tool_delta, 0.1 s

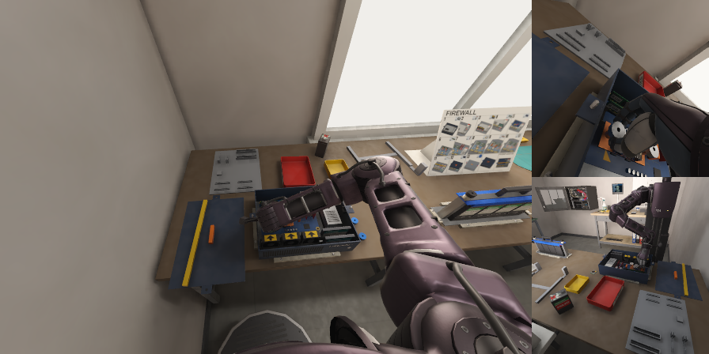R 9 601 336, -1 100 -1, 12 1 99, 18, tips 11 24 104, 19 56 105, 6 55 105, -8 33 50, -18 33 45. Base. Head -12 48. Camera 659, 0 74 67, 100 0 0

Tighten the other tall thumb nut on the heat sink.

R501501500499500548485t503511497i499494499m499493497r499500498l500500499 B500500500
